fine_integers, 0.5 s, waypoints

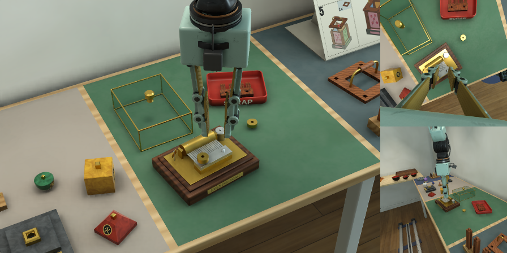R 555 -445 118, 0 0 -100, -84 54 0, 32. Camera 942 328 862, -30 -69 -66, -91 42 -4
55508,-44512,11785,-15016,27546,1,3177

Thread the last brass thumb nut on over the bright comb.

48287,-48745,11806,-23476,20865,-56,3177
